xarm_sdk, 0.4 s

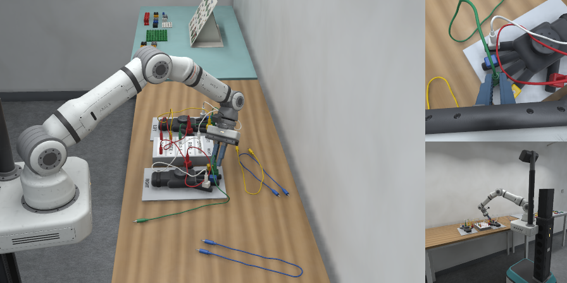R 600 168 75, -34 -46 -82, -80 60 0, 10. Base. Camera 247 -1302 1051, 19 84 -51, 98 -22 1
arm.set_servo_cartesian([600.0, 167.7, 75.1, 179.7, -35.1, -126.4])
arm.set_gripper_position(79)
base.move(0.0, 0.0, 0.0)

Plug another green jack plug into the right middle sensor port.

arm.set_servo_cartesian([600.0, 167.8, 60.5, 179.6, -34.8, -126.3])
arm.set_gripper_position(0)
